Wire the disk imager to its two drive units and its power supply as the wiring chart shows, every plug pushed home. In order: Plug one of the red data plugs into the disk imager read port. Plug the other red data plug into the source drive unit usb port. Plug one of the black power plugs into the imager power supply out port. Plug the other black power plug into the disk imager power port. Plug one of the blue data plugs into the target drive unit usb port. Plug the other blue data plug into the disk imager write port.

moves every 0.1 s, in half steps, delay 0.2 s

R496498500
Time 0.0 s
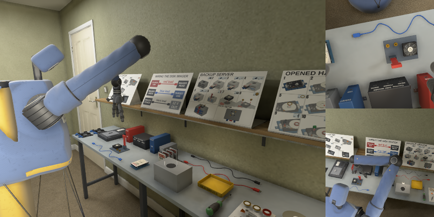C510 R414580601500600500452500588152t500408677i515590678m485590678e467464510

R496498500
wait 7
R500498498t500501500i500499500m500499500
R511500489t500509500i500491500m500491500
R526502474500498498500t500512500i500488500m500488500
R542504458t500511499i500489499m500489499
R553506447502498500500t500508499i500490499m500490499e526508429
R563506438502496500500t500506500i500489500m500489500
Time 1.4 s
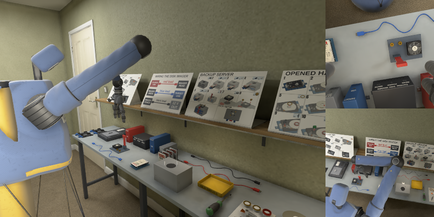C510 R419581597501600500451500587138t500419677i515579679m485579679e469465507

R568506431500496498500t500506500i500488500m500488500
R572508429500496498500t500506500i500488500m500488500
R570508431t500507500i500488500m500488500e508494409
R570508431500498496500t500508500i500488500m500488500e490472411
R568506431500496496500t500509500i500488500m500488500e498488410
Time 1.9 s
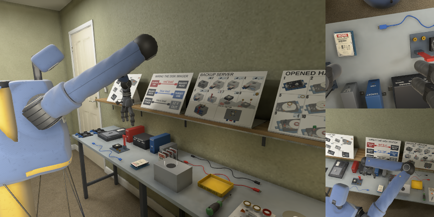C510 R438584579500600501449499586110t500429677i515562678m485562678e477468483

R570506431500496498500t500509500i500488497m500488497e508512409
R574508431500496498500t500509500i500488492m500488492e510520409
R572508431t500509500i500487486m500487486e508524413
R570506431500498496500t500510500i500488486m500488486e504524413
R568506431500496496500t500511495i500490490m500489490e500524416
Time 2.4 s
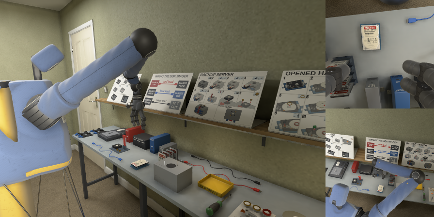C510 R459586559502600502445499584077t500443677i515542672m485542672e477467458

R568506431500496498500t500512490i500490496m500490496e496524418
R570506431500496498500t500512486e495524422
R572508429500496496500t500513487e495528422
R572508429t500510492e493530426
R570506431500498496500t500507496e490528431
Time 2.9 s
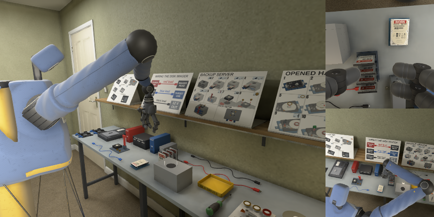C510 R480589540503600504442499582042t500462665i515526660m485526660e477474434

R570506431500496496500t500505499e490530433
R570506431500496496500t500497502i500499500m500499500e488528439
R572508429t500503500e489528443
R572506431500498496500e487528445
R572506431500496496500e487528449
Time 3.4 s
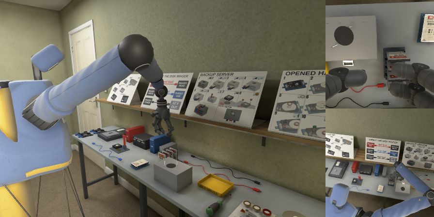C510 R501592520504600505440499580033t500469660i515525660m485525660e474481414

R568506431500496496500e488526455
R570504431500496496500e488524457
R570506431e491524463
R572506429500498498500e491524467
R572506429500496496500e495534470
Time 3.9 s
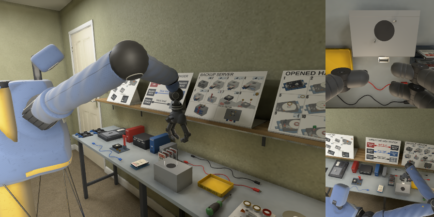C510 R521594500505600506437499577029t500473659i515525660m485525660e470488401

R572506431500496496500
R570506431500498496500
R570506431500498496500
R566504436500496496500e499514492
R561504440e500508496
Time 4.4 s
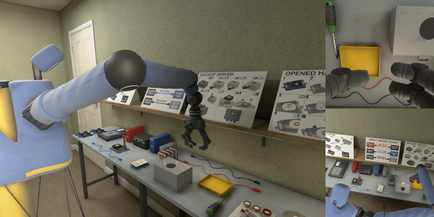C510 R542597481506600507434499575029t500474659i515525660m485525660e468496392

R552502449500498496500e502508498
R539500462
R526500476
R511498489
hold
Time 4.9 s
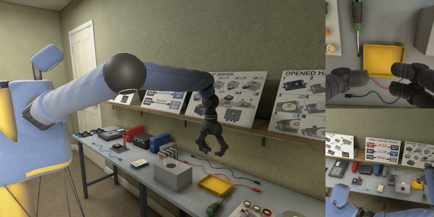C510 R557599466507599508433499574029t500474659i515525660m485525660e468498390

R498496502
hold
R500500500500498498500
R508510497502496496500
R519526492505494491500
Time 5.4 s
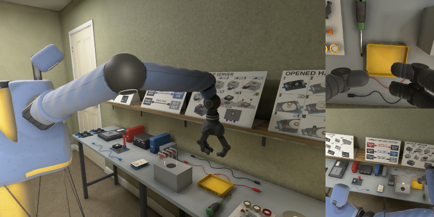C510 R559599466508599507432500574029t500474659i515525660m485525660e468498390

R535544487509492487500e499556472
R547558482512488483500e497570464
R554568479514486481500
R558572479514486477500
R560574478514486475500
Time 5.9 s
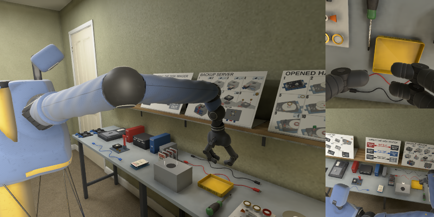C510 R568612463517597515426502568029t500474659i515525660m485525660e468508385

R560574480514486475500
R563572488514488475500e501548490
R566564500512490477500e513536509
R568550518510492481500
R568538536510494483500
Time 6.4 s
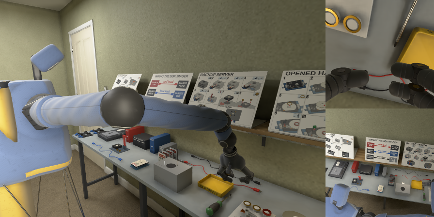C510 R587633459532590530419510558029t500474659i515525660m485525660e467521380

R565526546507498487500
R561518553505500491500
R562512559505500491500
R560512559505500491500
R553516551505502493500e536542559
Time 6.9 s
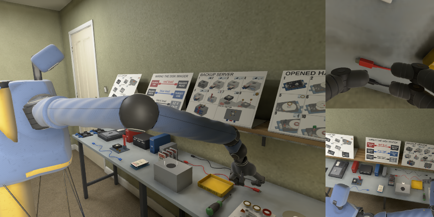C510 R606643470539584537418514556029t500474659i515525660m485525660e477528393

R544516544505502493500
R527520528
R511520515502500496500
R503518506502500496500
R500514504
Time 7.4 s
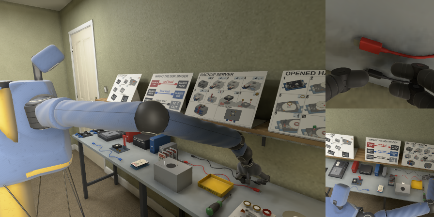C510 R618649481542581540419515556029t500474659i515525660m485525660e485535407

R498506502
Ri500501501
Ri500502501
hold
R496502498
R487504489494500505500i500503502
R476504478489498509500
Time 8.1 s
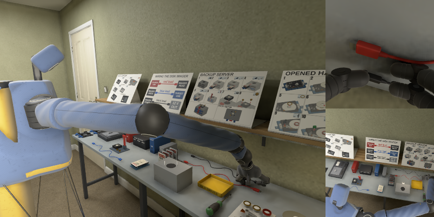C510 R618651482543581540419515557028t500474658i515524659m485525660e486538408

R465504467481496514500e507494513
R456506458478494518500i500504503e509496515
R452506456480492518500e507490515
R452506456481492516500i500504503e505494508
R452506454485492511500i500505504e498506496
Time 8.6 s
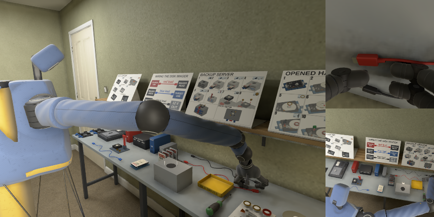C510 R612652475534589531416514553028t500474658i515523659m485525660e486535409

R454504458489492507500e493504487
R463504465490494505500e495502490
R472504475492494505500
R483504488i500505503
Ri500505503
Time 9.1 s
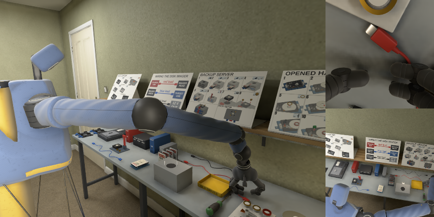C510 R601652464524594522412512546028t500474658i515524660m485525660e484532404

hold
Ri500506503
hold
hold
hold
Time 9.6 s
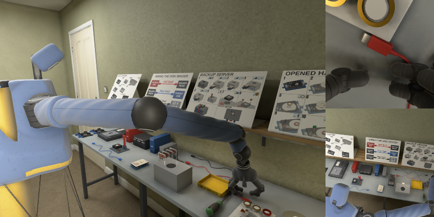C510 R599652462523595521411511544028t500474658i515524660m485525660e483532404

hold
hold
Ri500506503
hold
R494502499
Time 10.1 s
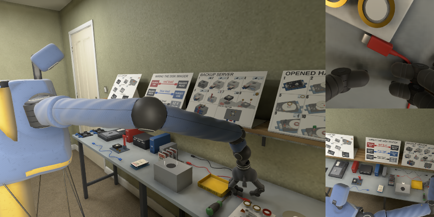C510 R599652462522595521411511544028t500474658i515525660m485525660e483532404

R494492499
R494478497500502500500t500496500i500510503m500504500
R493472493499510506500t500493500i500512501m500507500
R493474485495520513500t500494500i500504498
R490478479492530519500i500498498
R489482473488538523500i500496498
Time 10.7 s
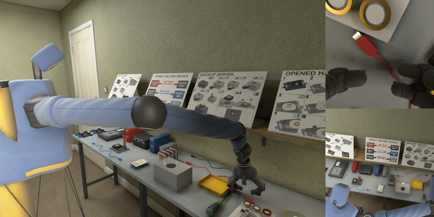C510 R599649460520596519413509549041t500469658i515535663m485529660e483530404

R489484471488538523500i500497499
R488486475488532521500
R490488481489524515500
R493490489491516509500
R493494495494508505500
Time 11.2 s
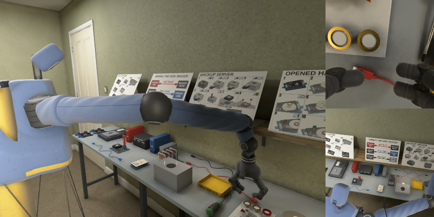C510 R596646452506600506432500573042t500467658i515532660m485531660e488529416

hold
hold
hold
hold
hold
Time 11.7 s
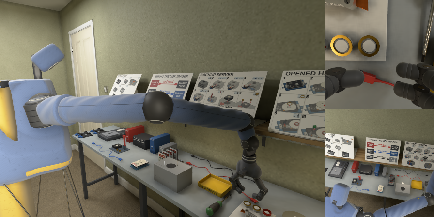C510 R596645451503600502436500577042t500467658i515532660m485531660e490529420

R494492503
hold
hold
hold
R508502497502512500500
R520510494506522497500
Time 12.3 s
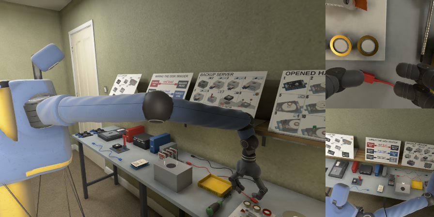C510 R595645451503600502436500577042t500467658i515532660m485531660e490528420

R528516493508528495500
R528516493508530495500
R522516496506526497500
R496496502500500500500
hold
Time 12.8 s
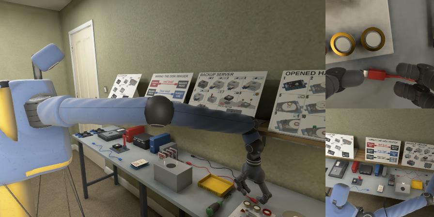C510 R601648450506600506452497588042t500467658i515532660m485531660e491534422

hold
R498496500
hold
Rt500502500i500498500m500498500
R496494500502508498500t500506500i500495500m500495500
R496490500504518498500i500495500m500495500
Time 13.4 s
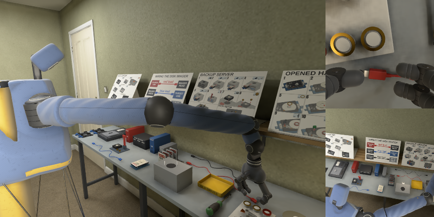C510 R601648450506600506452497588042t500467658i515532660m485531660e491534423

R494484501506528497500i500495500m500495500
R492478501508540497500t500502500i500496500m500496500
R492482501508550499500t500502500
R496490502508554503500t500499500
R498498502509556507500t500499500
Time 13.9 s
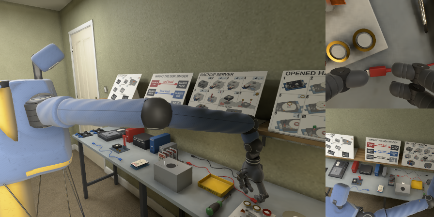C510 R601645450510599509477494597029t500473659i515525660m485525660e489534416

R498500502511556509500t500500499i500499499m500499499
R498496502511558509500t500501500i500499500m500500499
R498496500509558509500t500502500m500501500
R498496502507556509500m500500501e511516529
R498498502507556509500
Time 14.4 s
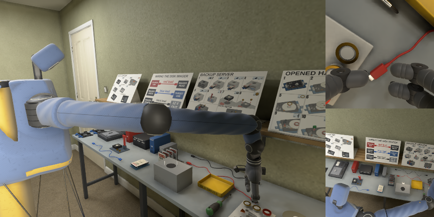C510 R601645450509599513532485594028t500473658i515523660m485523659e488538415

R498496502509558511500i500501500
R498496500509556511500
R498498502507556511500
R496498502507556511500
R496496504507552509500e512508525
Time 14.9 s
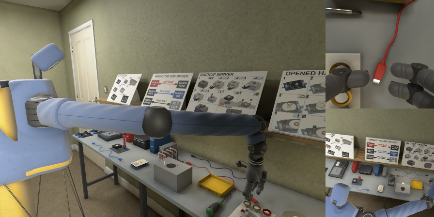C510 R602645451506599516578485561027t500475658i515524660m485523660e489542417

R496496502505544510500
R496496504505532508500e513506531
R496500502503522506500
R498494498500514502500
hold
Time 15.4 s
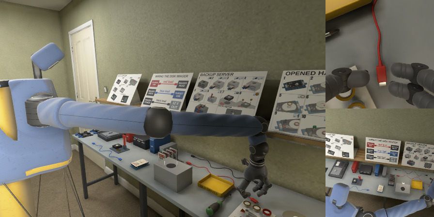C510 R602646452505598519597491524027t500475658i515524660m485523660e490543420

R494496501500500500500
hold
hold
R498506502
R501516506502500500500
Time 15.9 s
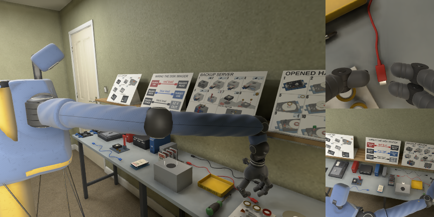C510 R602646451505598519598492519027t500475658i515524660m485523660e490543420

R503522508
R503520506
R498516504
R494514501
R494512501
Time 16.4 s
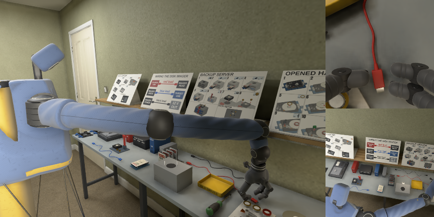C510 R604651453504598520598492519027t500475658i515524660m485523660e492546425

R494512501
R496512500t500501501i500498500m500498500
Rt500504501i500495500m500494499
R498512502t500504501
Ri500495500m500495500
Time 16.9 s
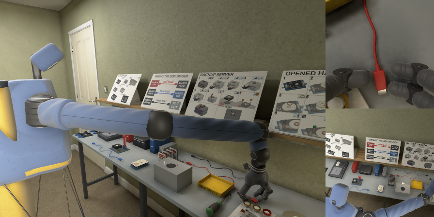C510 R603653452504598519598492519024t500476657i515523660m485522660e492548427

R500512502502498496500t500504501i500495500m500495500
Ri500495500m500495500
Rt500504501i500495500m500501500
Rt500500501i500495500m500502500
Ri500495500
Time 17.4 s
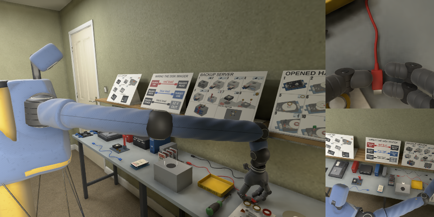C510 R603653452503598520598493519014t500478658i515515660m485515660e493548428

Ri500495500
Rt500501500i500495500
Rt500504499i500499499m500498499
Rt500506499i500499498m500497499
Rt500507498i500498497m500496498
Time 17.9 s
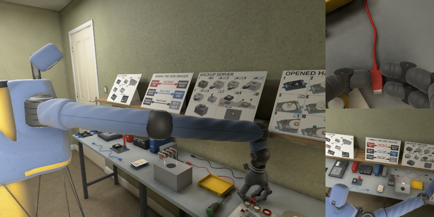C510 R603653452504598520598492519014t500477658i515509661m485517660e493548429

hold
Rt500507498i500496498m500497499
hold
hold
R500500504t500505500i500498500m500499500
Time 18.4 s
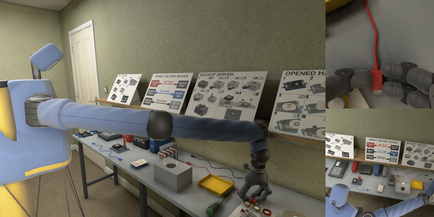C510 R603653452504598520598492519012t500478658i515510660m485514659e493548428

R498494504t500504500
R489492511500498496500
R474492519496500496500t500503499m500497499
R462492522496500496500t500503499i500499500
R460492520496500498500m500496499
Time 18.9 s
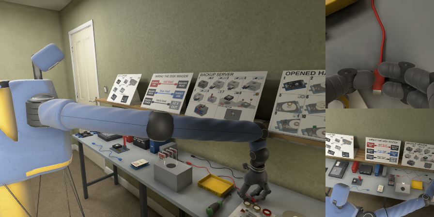C510 R602653454504598519598492520006t500482658i515507659m485515659e492547425

R459496514492498499500t500504499
R459500508488496501500m500495499e493494489
R456502502484496501500i500499499m500495498e502484496
R456502498484496503500i500499500m500495498e500480502
R455506494486496503500m500491497e503478506
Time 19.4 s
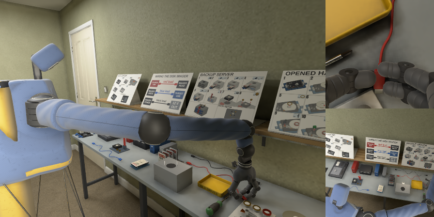C510 R592653457506599510597492522006t500484658i515506659m485517661e487545411

R461508492488498503500i500499500m500486495e503478506
R473508490492500505500t500503499
R483508488496502504500t500502499i500499499
Ri500499499m500481493
hold
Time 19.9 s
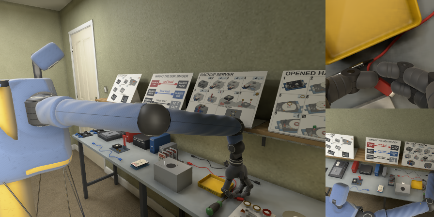C510 R585653459505600500596496528006t500487657i515505659m485526665e487538410

Ri500499500
Rt500501500i500498500
R498494502i500499500m500499500
R498488502t500499501i500501501m500500501
R498480500t500499501
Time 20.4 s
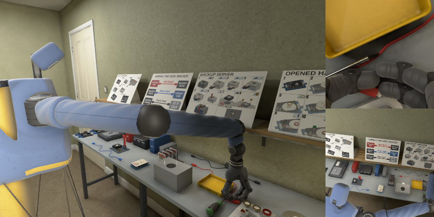C510 R584654455504600500597497526000t500488656i515504658m485510658e486538409

R496474498500498500500t500496501i500506501m500504501e505482508
R494468497500496500500t500491501i500514501m500510501e503472506
R489460495502492502500t500487502i500519501m500514501e500470502
R483458490502488502500e495476492
R485462487500488502500t500494500
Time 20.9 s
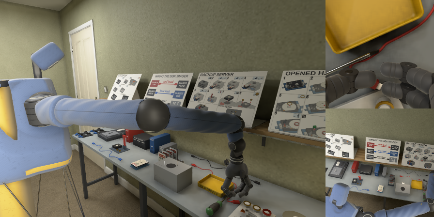C510 R584648455504600500596497528010t500482658i515513659m485516660e486534409

R487470489500490502500m500503500
R492480497
R494492499
hold
hold
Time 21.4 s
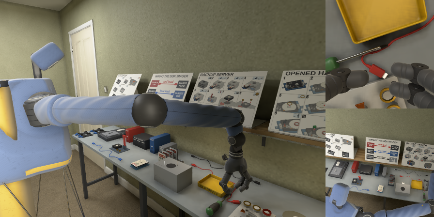C510 R581641453502600501593497536029t500473658i515524660m485525660e484528405

R498498500500490500500t500498500i500503500m500503500
R498500498500478500500
R498504496498468500500m500502500
R495506494496460498500
R495506494496452498500
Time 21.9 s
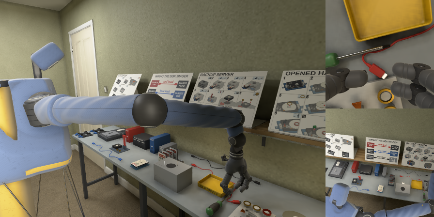C510 R581642452502600501589498546033t500472658i515527660m485527660e484528405

R495508492496446498500e505494512
R497506494498450498500
R498506496498456500500
R496518496498470500500
R496526500498484500500
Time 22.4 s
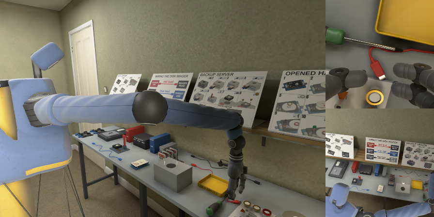C510 R581645450502600499559499581034t500471658i515527660m485528660e484527405

R496528498498492500500
R498522500500498498500
R498516500
R496514500
hold
